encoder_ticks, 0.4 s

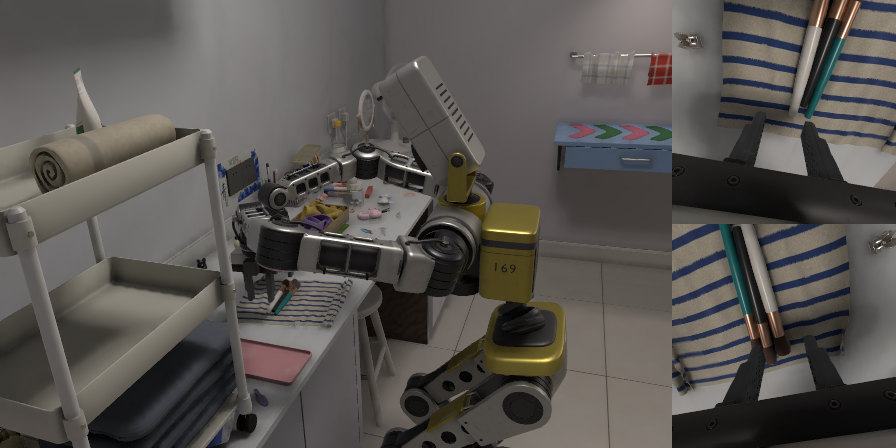R joints 104 6 -106 68 109 -82 -38, 506 2 814, 0 0 -100, 99 12 0, 44. L joints 108 30 -109 87 106 -81 -30, 493 136 814, 0 -1 -100, -99 -12 0, 40. Torso joints 234. Base. Camera -159 1219 1492, 35 -86 -37, -93 -36 -6
3234,2112,837,2818,3288,1117,1613,44,3272,2388,806,3037,3256,1130,1706,40,234,0,0,2048

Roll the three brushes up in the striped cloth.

3213,2079,836,2671,3293,1088,1508,35,3247,2366,814,2902,3259,1105,1600,33,234,0,0,2048
